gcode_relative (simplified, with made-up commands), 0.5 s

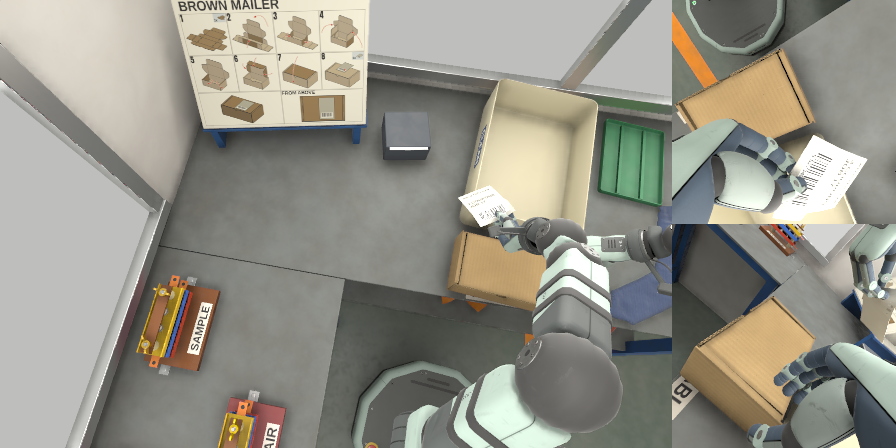R 497 -91 950, -14 3 -99, 1 100 3, 40, tips 13 13 104, 18 65 105, 3 66 105, -11 66 102. L 522 121 1050, 80 34 -50, 41 29 86, 0, tips 13 -35 104, 18 -44 104, 3 -42 106, -11 -38 103. Base. Camera 162 370 1827, 32 9 -94, 25 -97 0

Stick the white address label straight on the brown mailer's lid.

T1 G91 G1 X-0.2 Y0.2 Z0.1 A0.0 B0.0 C0.0 S40.4
T2 G91 G1 X-58.8 Y-69.6 Z-24.7 A-0.1 B-0.4 C-18.3 S0.0
T2 M100 (index) -0.7 1.1 0.6
T2 M100 (middle) -0.3 0.2 -1.3
